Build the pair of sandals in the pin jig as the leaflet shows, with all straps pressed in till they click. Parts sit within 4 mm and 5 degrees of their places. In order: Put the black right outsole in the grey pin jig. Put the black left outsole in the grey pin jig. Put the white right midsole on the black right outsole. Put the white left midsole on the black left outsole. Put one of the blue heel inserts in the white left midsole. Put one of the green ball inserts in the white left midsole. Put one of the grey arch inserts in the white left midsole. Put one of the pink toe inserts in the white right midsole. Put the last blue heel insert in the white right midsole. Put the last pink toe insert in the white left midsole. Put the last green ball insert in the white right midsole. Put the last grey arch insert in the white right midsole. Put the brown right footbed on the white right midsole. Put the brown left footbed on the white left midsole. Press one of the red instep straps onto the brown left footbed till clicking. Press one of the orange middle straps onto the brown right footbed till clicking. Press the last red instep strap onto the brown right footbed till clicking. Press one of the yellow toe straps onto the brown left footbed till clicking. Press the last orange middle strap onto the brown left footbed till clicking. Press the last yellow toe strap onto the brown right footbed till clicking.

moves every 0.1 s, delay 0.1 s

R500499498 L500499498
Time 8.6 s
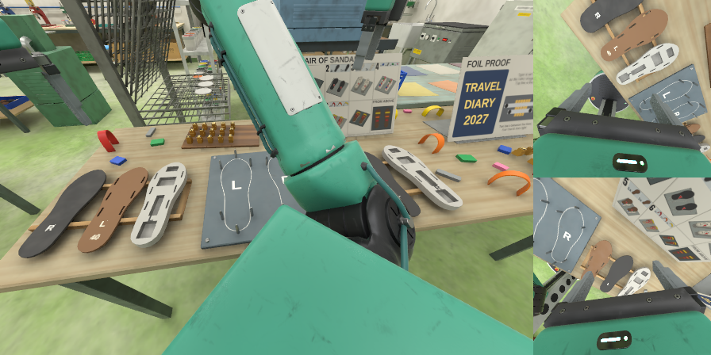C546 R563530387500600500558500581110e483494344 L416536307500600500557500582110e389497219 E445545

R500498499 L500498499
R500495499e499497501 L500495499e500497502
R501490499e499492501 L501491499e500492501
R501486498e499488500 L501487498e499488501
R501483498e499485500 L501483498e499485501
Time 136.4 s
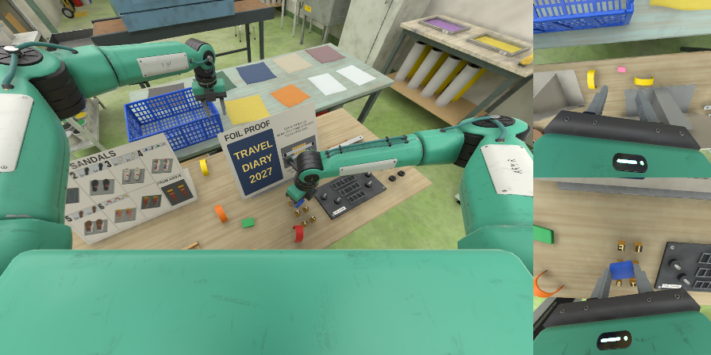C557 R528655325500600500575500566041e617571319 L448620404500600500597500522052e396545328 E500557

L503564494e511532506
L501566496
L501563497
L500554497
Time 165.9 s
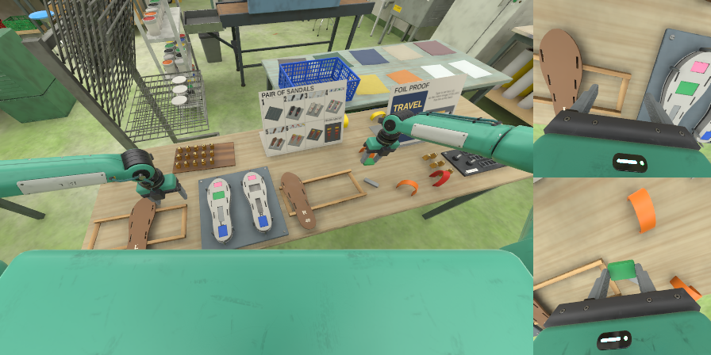C557 R609658375501600500600499507047e642562297 L409654326500600500597500524086e344556276 E500557

R433496484500497501500
R434496484500497500500
R434496485500497500500e477502525
R434496485e473502527
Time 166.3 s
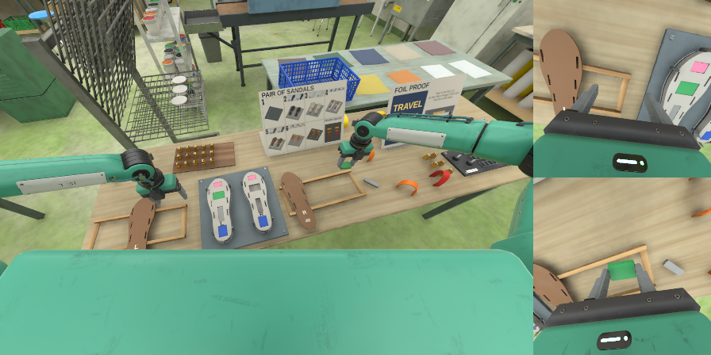C557 R581656368500600500599500512047e636561304 L409654326500600500597500524086e344556276 E500557

R432496484500497501500e469502529
R434497484e466504529
R434497484500497500500e463505529
R435495485500497500500e460505528
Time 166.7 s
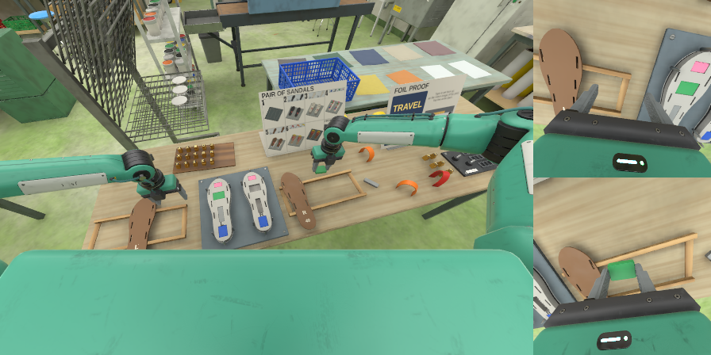C557 R553655362500600500599500515047e624562315 L409655326500600500597500524086e344556276 E500557

R435496485500497501500e457505527
R433496484500497501500e453506526
R434496484500497500500e449508524
R433497484500498500500e445508522
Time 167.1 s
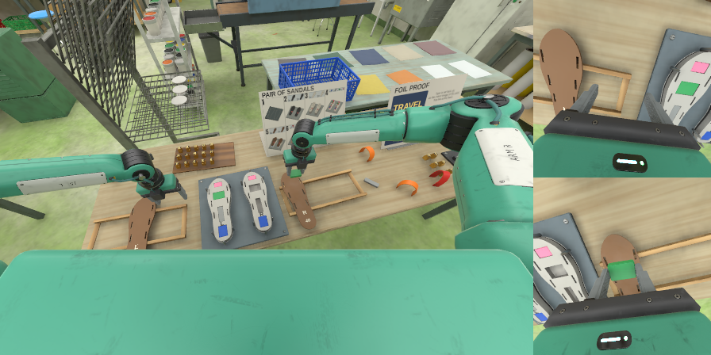C557 R525654356500600500598500519047e607564326 L409654326500600500597500524086e344556275 E500557

R435501484500498500500e445510518
R439505485500497501500e446510514
R446509487
R462516490500498501500
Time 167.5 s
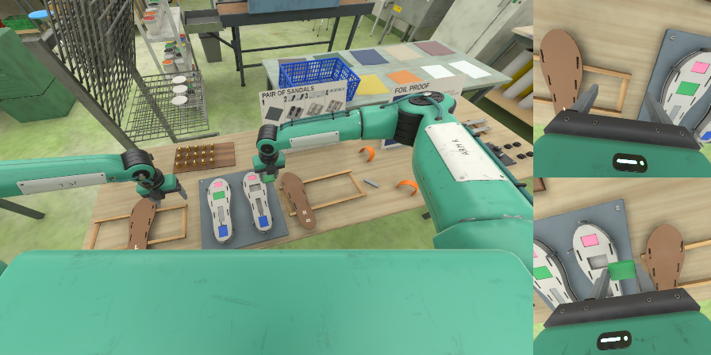C557 R498654350501600500597499523047e584567334 L409655326500600500597500524086e344556275 E500557

R478522494
R492521497
R499516498
R501507499
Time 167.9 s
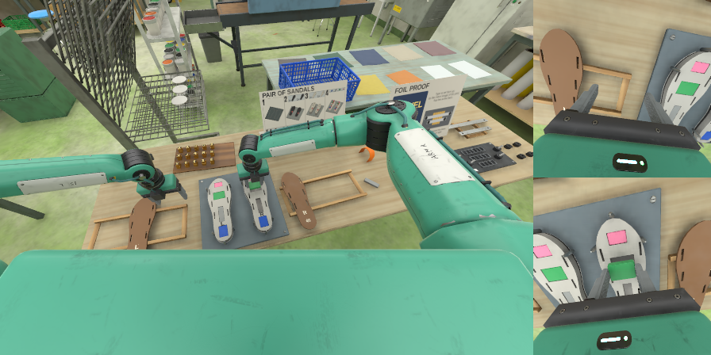C557 R486663347500600500597500525047e573574335 L409655326500600500597500524086e344556276 E500557

hold
hold
hold
hold
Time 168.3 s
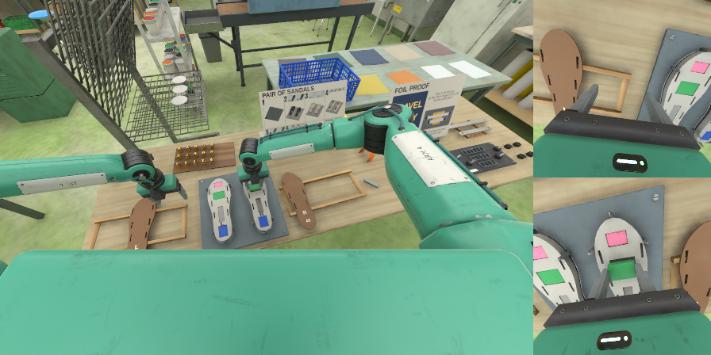C557 R486665347500600500597500525047e572575335 L409655326500600500597500523086e344556276 E500557

hold
R502500499
R503500500
hold
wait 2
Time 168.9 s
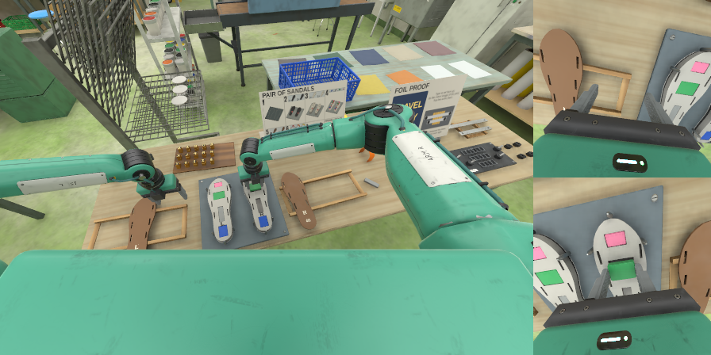C557 R486665347500600500597500525047e573575335 L409655326500600500597500524086e344556276 E500557

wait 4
R501501499
R501503500
R501503500
R501503499
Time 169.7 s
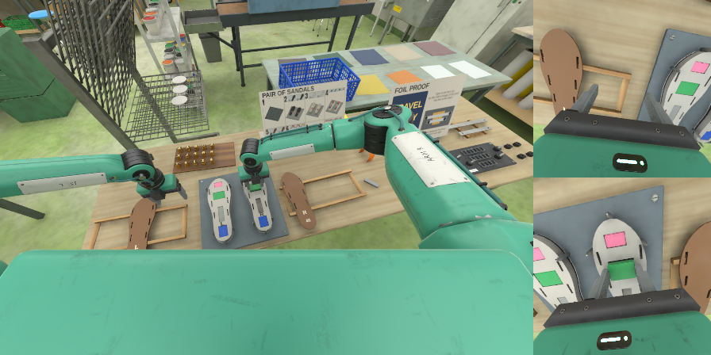C557 R486666347500600500597500525047e572576335 L409655326500600500597500524086e344556276 E500557

R501503499
R501503499
R501502499
R501502499
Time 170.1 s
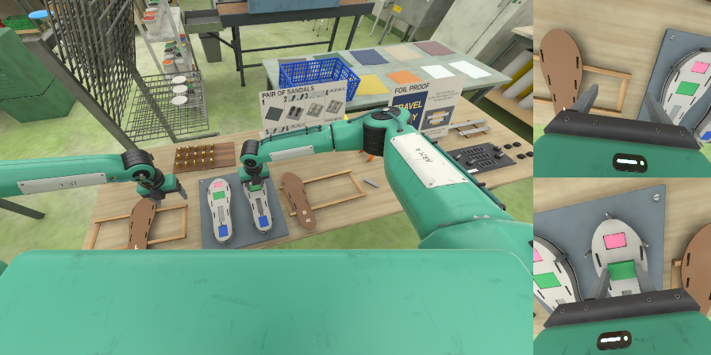C557 R486667347500600500597500525047e572577335 L409655326500600500597500524086e344556276 E500557

hold
hold
hold
R501499499500500500510
R501499499500500500509
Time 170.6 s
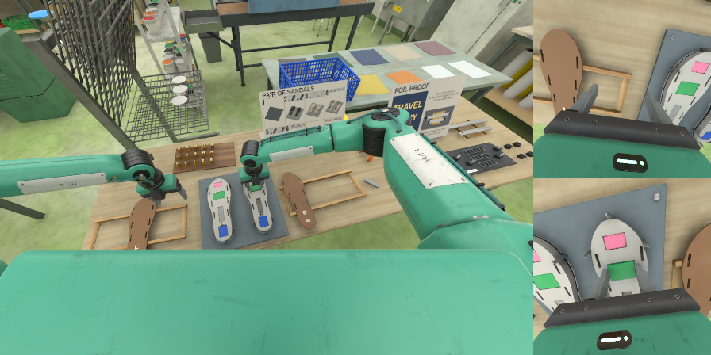C557 R486668347500600500597500525047e572577334 L409655326500600500597500524086e344556276 E500557

hold
hold
R501493499
R501484499e501490502
R506476500e506483503
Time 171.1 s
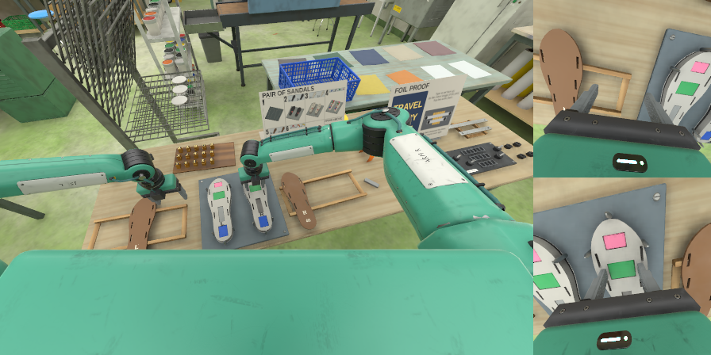C557 R486667347500600500597500525056e572577334 L409655326500600500597500524086e344556276 E500557

R515472500500498500500
R531475501500496500482
R550481504500493500500
R563488505500492500500e555484488
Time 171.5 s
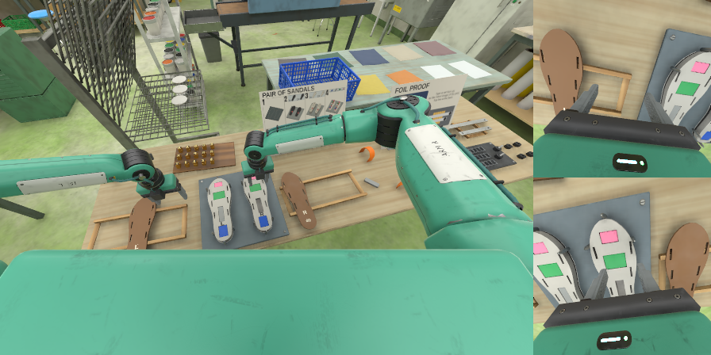C557 R493657348500600500596500528046e580569335 L409654326500600500597500524086e345556276 E500557

R567493504500491500500e554486484
R567496505500490500500e556489479
R568499505500490500500e552493476
R567500505500491500500e548492474
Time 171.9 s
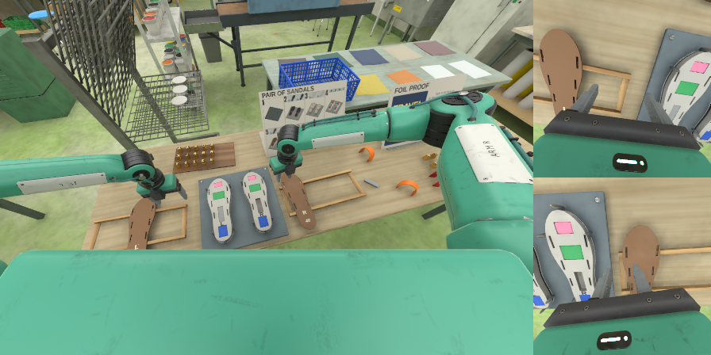C557 R520654350500600500592500540038e604564328 L409655326500600500597500523086e344556276 E500557

R568500505500491500500e547490471
R568500504500491500500
R568499504500491499500
R567499505500490499500
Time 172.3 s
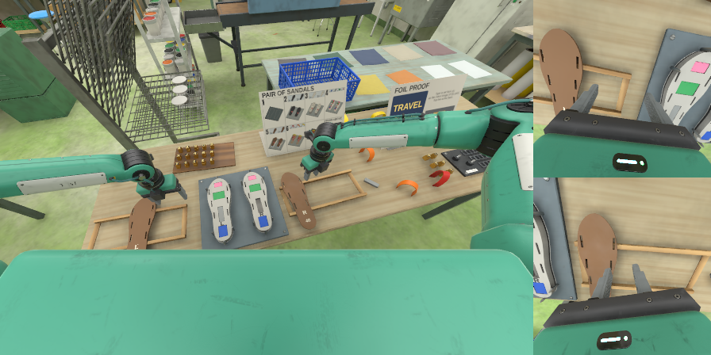C557 R548654353499600500585501552038e624560315 L409654326500600500597500524086e344556275 E500557

R568500505500490500500e534495465
R568500505500491500500e530495466
R568500505501491500500e525495469
R568501505500490499500
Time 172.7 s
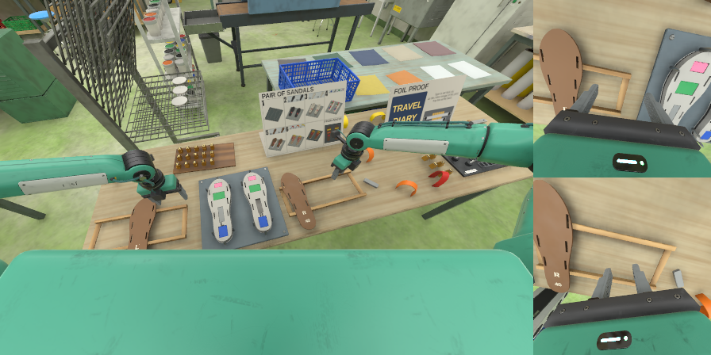C557 R576655355499600500577501563038e639559300 L409655326500600500597500523086e344556276 E500557

R566501505500490500500
R564505505500491500500
R561510504501492499500e510503482
R550515504501493499500e505503491
